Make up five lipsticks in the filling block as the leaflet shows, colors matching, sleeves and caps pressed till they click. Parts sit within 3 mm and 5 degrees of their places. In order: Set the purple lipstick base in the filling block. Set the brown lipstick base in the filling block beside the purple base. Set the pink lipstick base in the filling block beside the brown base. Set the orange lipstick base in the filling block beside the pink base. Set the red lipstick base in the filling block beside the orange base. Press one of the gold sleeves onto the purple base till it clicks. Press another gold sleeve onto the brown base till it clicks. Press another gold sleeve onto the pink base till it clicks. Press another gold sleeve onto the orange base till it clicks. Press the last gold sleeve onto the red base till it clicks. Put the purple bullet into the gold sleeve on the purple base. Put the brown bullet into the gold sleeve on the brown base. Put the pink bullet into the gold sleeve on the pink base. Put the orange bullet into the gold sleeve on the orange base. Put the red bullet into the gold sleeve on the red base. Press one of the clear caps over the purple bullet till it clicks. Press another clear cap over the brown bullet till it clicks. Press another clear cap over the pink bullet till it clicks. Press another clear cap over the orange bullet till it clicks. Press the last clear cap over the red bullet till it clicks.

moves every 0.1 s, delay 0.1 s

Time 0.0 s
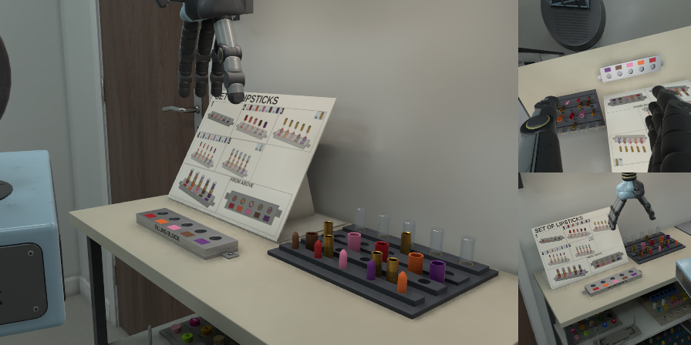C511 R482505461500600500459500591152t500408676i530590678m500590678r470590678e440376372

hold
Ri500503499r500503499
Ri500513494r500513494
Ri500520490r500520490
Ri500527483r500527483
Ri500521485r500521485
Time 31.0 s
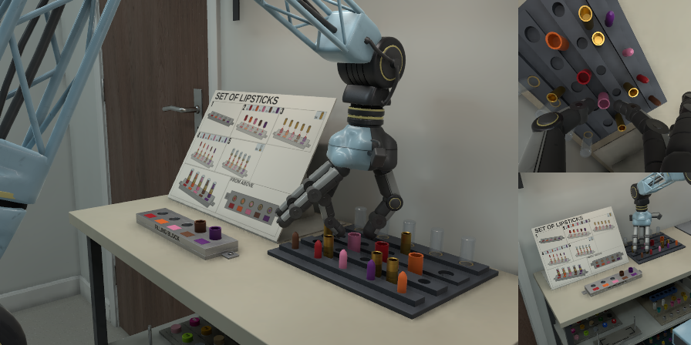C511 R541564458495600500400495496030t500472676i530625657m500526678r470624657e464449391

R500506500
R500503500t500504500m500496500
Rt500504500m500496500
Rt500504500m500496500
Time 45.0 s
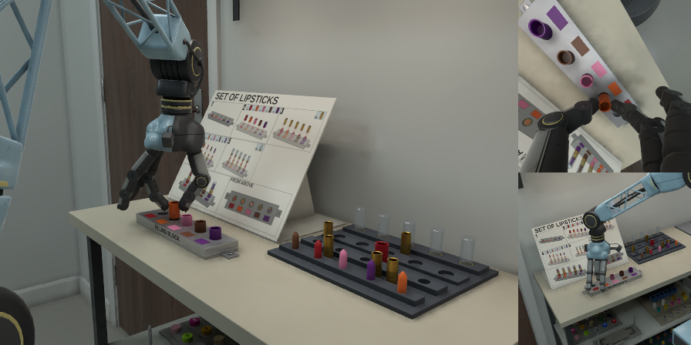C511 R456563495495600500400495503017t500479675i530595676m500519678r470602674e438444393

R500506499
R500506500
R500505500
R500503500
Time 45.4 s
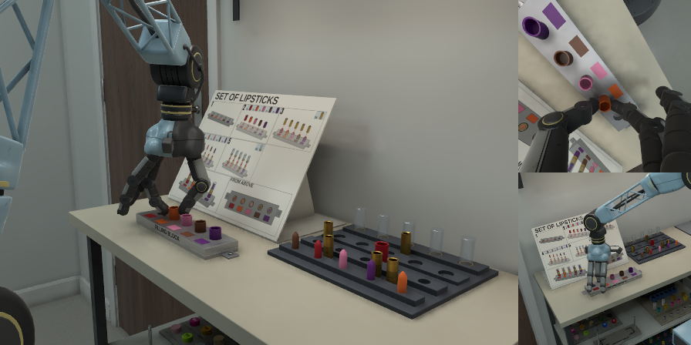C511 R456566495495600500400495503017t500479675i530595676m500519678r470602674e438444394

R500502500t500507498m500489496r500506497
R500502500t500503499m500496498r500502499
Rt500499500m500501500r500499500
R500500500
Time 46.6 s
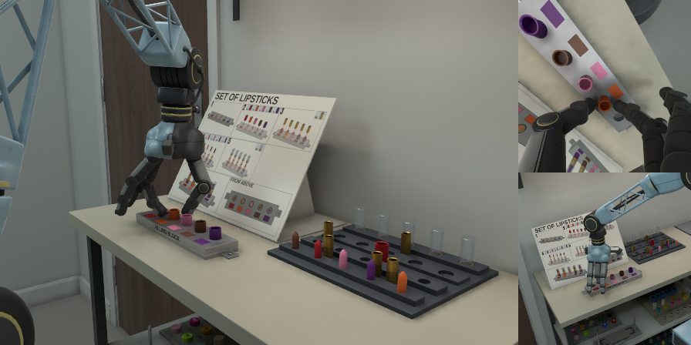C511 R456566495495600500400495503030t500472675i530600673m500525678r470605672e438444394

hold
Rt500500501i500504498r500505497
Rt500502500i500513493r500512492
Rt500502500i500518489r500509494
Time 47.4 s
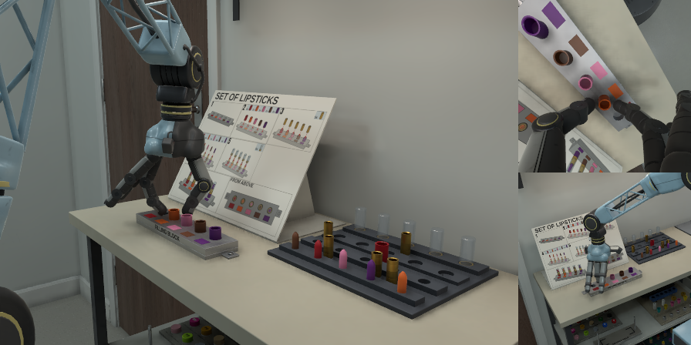C511 R456565495495600500400495503030t500472676i530621660m500525678r470621660e438444394

R524478481r500503497
R539484470
R547489464
R551493463
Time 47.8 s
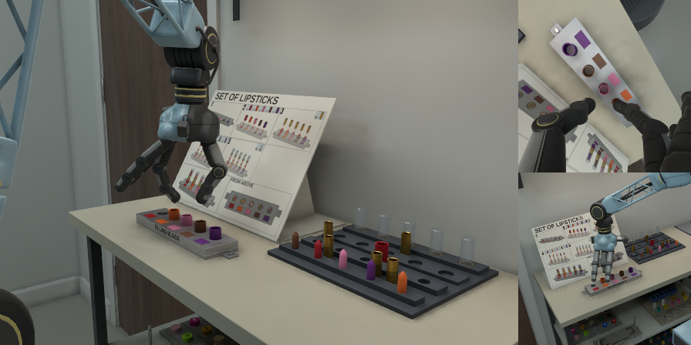C511 R467557487495600501400495503030t500472676i530624657m500525678r470624657e438442387

R555496463
R557497464
R558497464
R558498465
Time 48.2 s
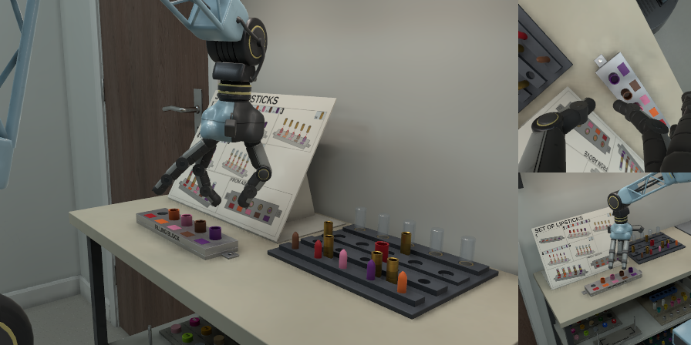C511 R489555473494600501400494503030t500472676i530624657m500525678r470625657e441440380

R559499467
R559501469
R560501470
R560502472
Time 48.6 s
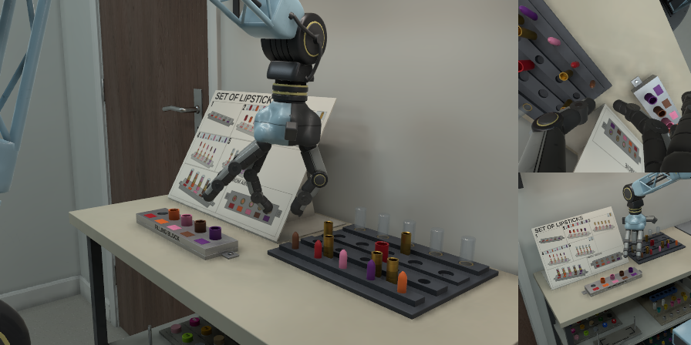C511 R513555460494600500400494503030t500472676i530624657m500525678r470625657e446441379

R561502474
R559504476e525509512
R556505478
R547507483
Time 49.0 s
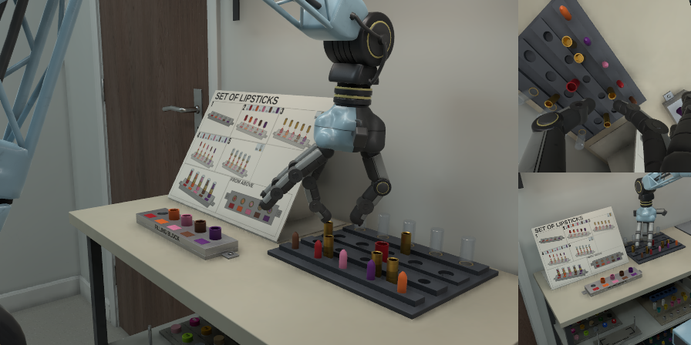C511 R537556450494600500400494503030t500472676i530624657m500525678r470625657e456444383

R537509487
R523509491
R511507496
R503504499
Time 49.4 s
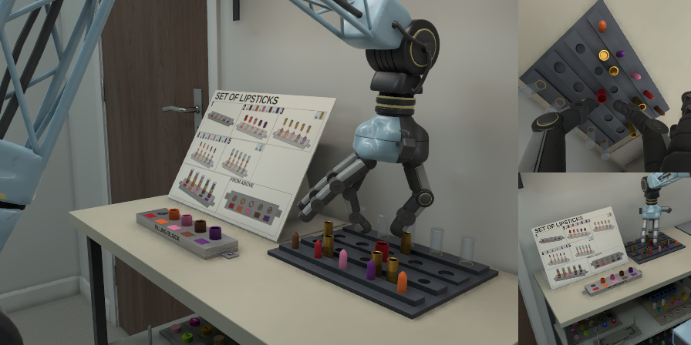C511 R550559446494600500400494503030t500472676i530624657m500525678r470625657e465448386

hold
hold
R499500500
hold
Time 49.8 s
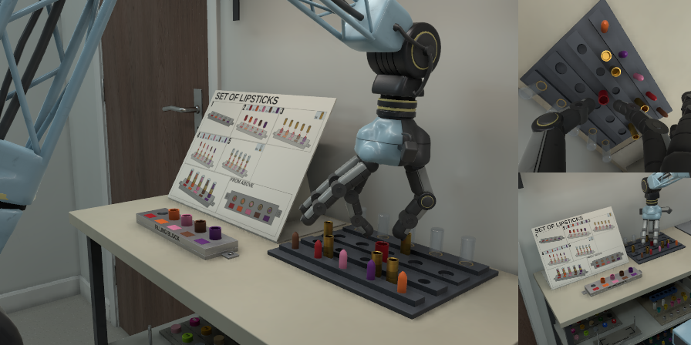C511 R551560446495600500400495503030t500472676i530624657m500525678r470625657e465448387

hold
hold
R500507501
R500513502
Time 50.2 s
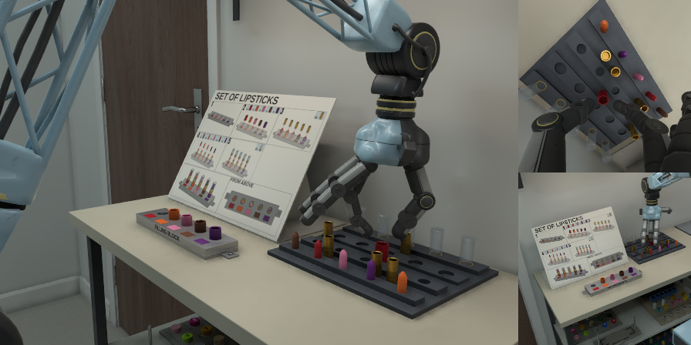C511 R551560446495600500400495503030t500472676i530624657m500525678r470625657e465448386

R500516502
R500513501t500501500m500499500
R500510500t500504500m500495500
R500507499
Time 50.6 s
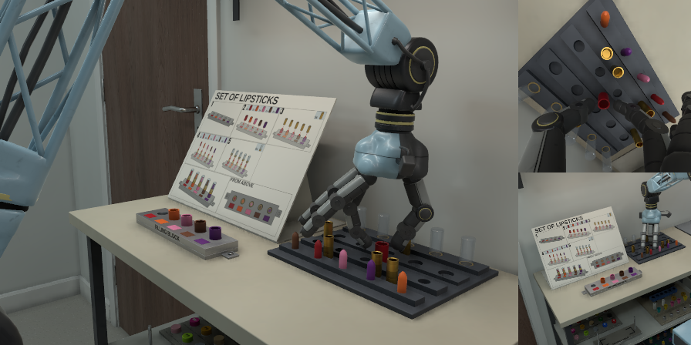C511 R551565447495600500400495503029t500472676i530624657m500525678r470625657e467449388

Rt500504500m500495500
Rt500504500m500495500
Rt500504500m500495500
Rt500500501m500499500
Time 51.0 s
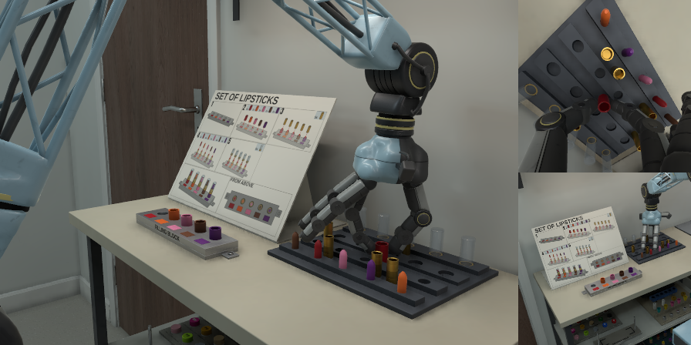C511 R551567446495600500400495503019t500477676i530624657m500519678r470625657e467449388

Rt500503499i500498502m500494498r500498502
Rt500507497i500495504m500489495r500493506
Rt500509496i500493506m500486494r500493506
R500493500i500492506r500492506
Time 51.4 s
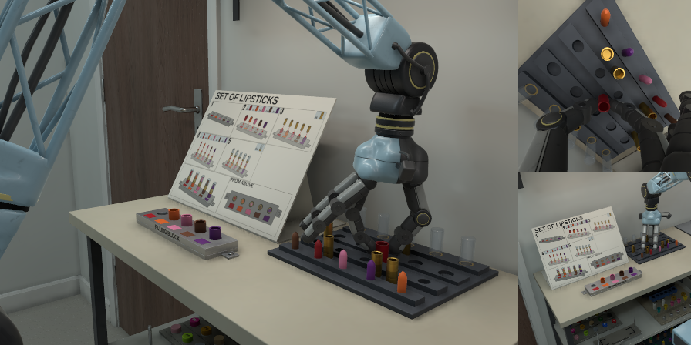C511 R551567446495600500400495503017t500477676i530621660m500517677r470621660e467449388

R500481500t500510497i500492506m500486495r500492506
R492471504i500492506r500492506
R477468510t500509497i500492505r500492505
R460472517i500492505r500492505
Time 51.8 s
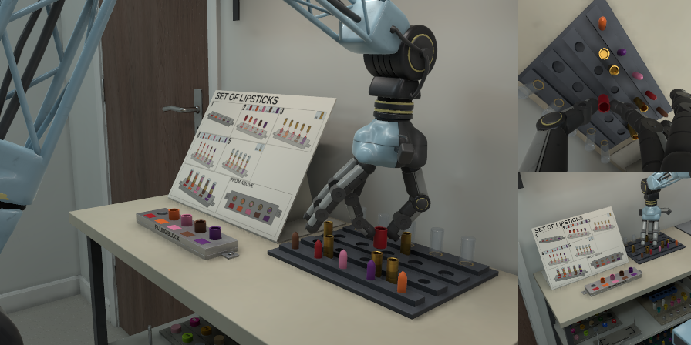C511 R550560447495600500400495503016t500478675i530613666m500517677r470613667e465448387

R448478522i500492505r500492505
R442486525i500492505r500492505
R440490528i500492504r500493504
R439493530i500492504
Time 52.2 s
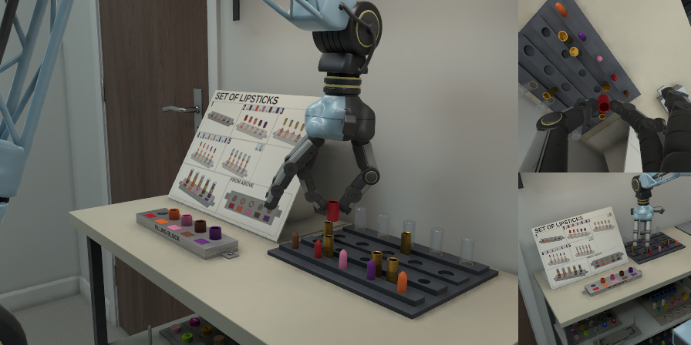C511 R528551456495600500400495503016t500478675i530602673m500517678r470602673e454443382

R439495531
R440496532
R441498533i500498501r500498501
R441499535500500501500
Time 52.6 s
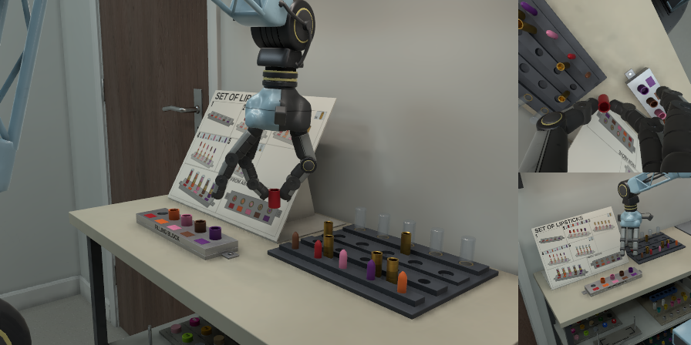C511 R503549467495600500400495503016t500478675i530595676m500517678r470599675e445441379

R441501536
R443503537
R444504538
R445506539e493504520
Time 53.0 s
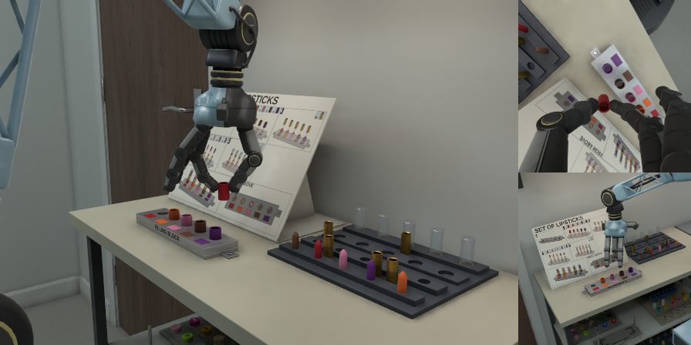C511 R480550481495600500400495503016t500478675i530595676m500517678r470597676e441441381

R446507539
R449511538
R454514536
R463517530
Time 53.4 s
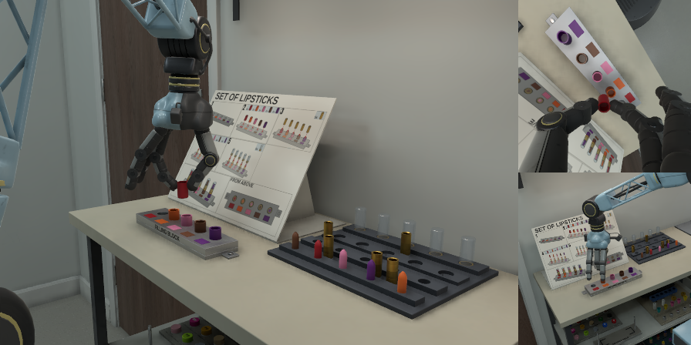C511 R458553496495600500400495503016t500478675i530595676m500517678r470597676e438443390

R474519522e504508519
R486518512e507506513
R494512505
R498506501
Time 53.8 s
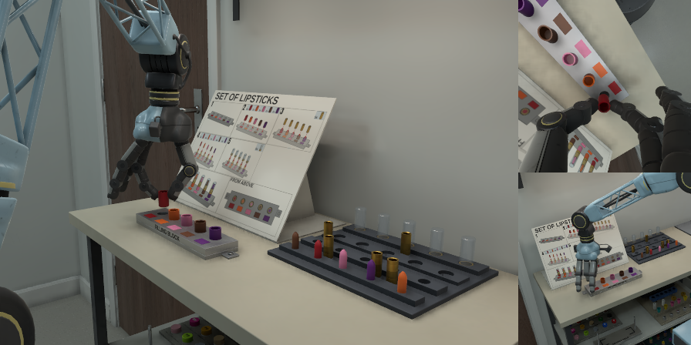C511 R448560504495600499400495503016t500478675i530595676m500517678r470597676e439446399

hold
hold
hold
hold
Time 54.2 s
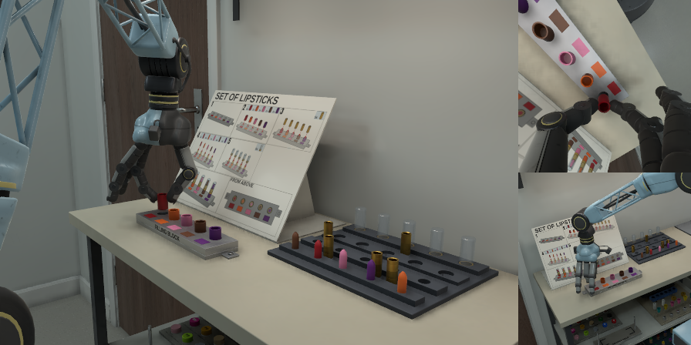C511 R448561504495600500400495503016t500478675i530595676m500517678r470597676e439446399

hold
R500500499
R500502499
R500504499
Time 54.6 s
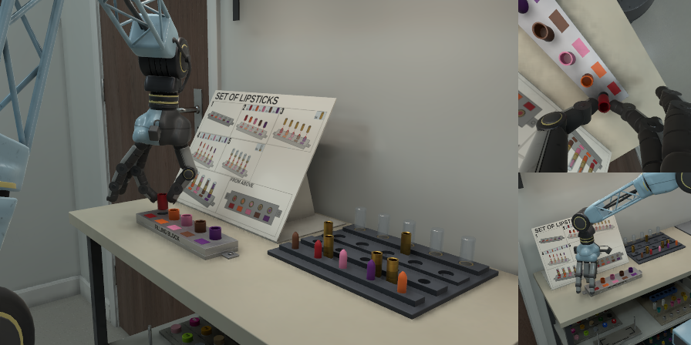C511 R448561504495600500400495503016t500478675i530595676m500517678r470597676e439446399

R500506500
R500506500
R500506500
R500506500
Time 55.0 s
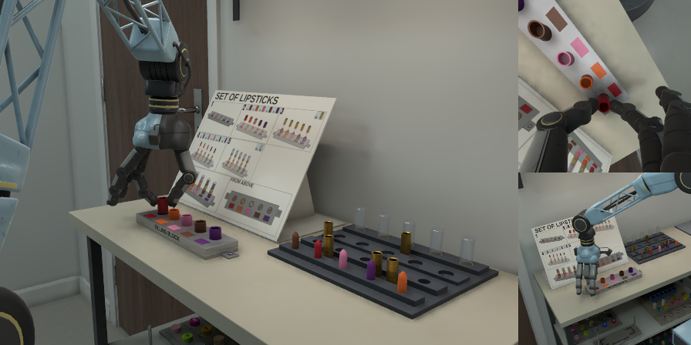C511 R448563504494600500400494503016t500478675i530595676m500517678r470597676e440446400

R500506500
R500505499
R500504499
Rt500507497m500489496
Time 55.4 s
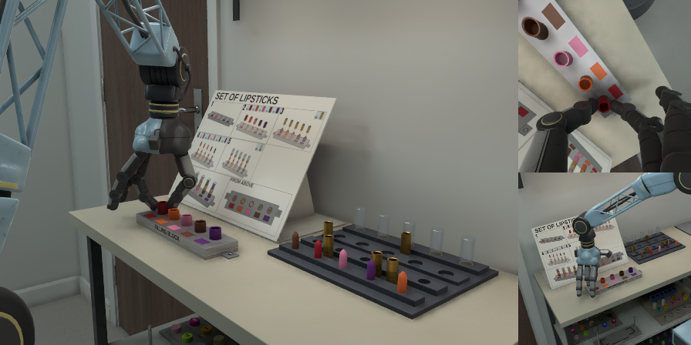C511 R448566504494600500400494503016t500478675i530595676m500517678r470597676e440447401

R500502500t500503499m500496499
Rt500499500m500501500
hold
Rt500499500
